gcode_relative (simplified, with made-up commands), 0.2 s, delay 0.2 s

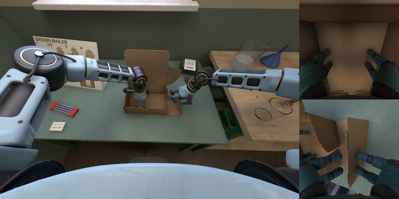R 450 -158 50, 1 35 -94, -5 -94 -35, 27, tips 19 -20 109, 19 23 111, -19 21 112, -19 -21 109. L 466 49 16, 0 0 -100, 100 -5 0, 84, tips 19 49 131, 19 -51 131, -19 -51 131, -19 49 131. Base. Head 0 57. Camera 120 -1 584, 54 0 -84, 0 -100 0

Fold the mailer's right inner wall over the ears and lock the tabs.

T1 G91 G1 X-0.2 Y-0.4 Z-0.1 A-0.2 B0.0 C0.0 S25.1
T1 M100 (middle) 0.0 -0.6 -1.3
T2 G91 G1 X0.0 Y0.0 Z0.0 A0.0 B0.0 C0.0 S81.1
T2 M100 (index) 0.0 1.1 -0.7
